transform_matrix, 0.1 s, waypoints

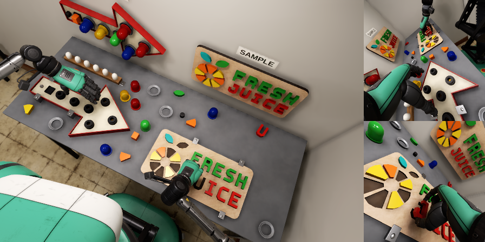R 358 -148 39, 2 -17 -99, 100 1 2, 32, tips 15 13 124, 15 76 125, 7 45 63, -10 43 56, -22 42 51. L 423 346 146, 1 -1 -100, -17 99 -1, 96, tips 15 12 123, 21 -106 124, 4 -106 125, -13 -107 122, -28 -104 102. Base. Camera 158 -150 960, 39 12 -91, 43 -90 7
right matrix: -0.002 1.000 0.019 0.358 0.986 0.005 -0.167 -0.148 -0.167 0.019 -0.986 0.039; gripper: 0.032; thumb: 0.015 0.013 0.124; index: 0.015 0.076 0.125; middle: 0.007 0.045 0.063; ring: -0.010 0.043 0.056; little: -0.022 0.042 0.051
left matrix: -0.985 -0.171 0.013 0.423 -0.171 0.985 -0.009 0.346 -0.012 -0.011 -1.000 0.146; gripper: 0.096; thumb: 0.015 0.012 0.123; index: 0.021 -0.106 0.124; middle: 0.004 -0.106 0.125; ring: -0.013 -0.107 0.122; little: -0.028 -0.104 0.102
base: 0.000 0.000 0.000

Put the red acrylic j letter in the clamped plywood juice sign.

right matrix: -0.002 1.000 0.019 0.360 0.986 0.005 -0.167 -0.148 -0.167 0.019 -0.986 0.033; gripper: 0.017; thumb: 0.016 0.034 0.121; index: 0.017 0.057 0.121; middle: 0.007 0.044 0.063; ring: -0.010 0.044 0.056
left matrix: -0.984 -0.178 0.010 0.424 -0.178 0.984 -0.002 0.345 -0.010 -0.004 -1.000 0.147
